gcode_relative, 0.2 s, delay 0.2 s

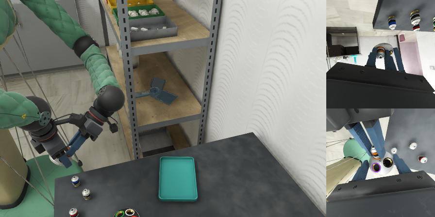R 351 -466 110, 8 20 -98, 51 -85 -13, 70. L 374 -445 108, -70 -42 -58, 29 -91 31, 22. Camera 567 -1054 717, 14 78 -62, 98 -18 0

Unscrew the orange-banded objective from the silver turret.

T1 G91 G1 X0.0 Y0.0 Z0.0 A0.0 B0.0 C0.0 S59.4
T2 G91 G1 X0.1 Y0.1 Z0.7 A16.8 B7.4 C14.2 S11.9
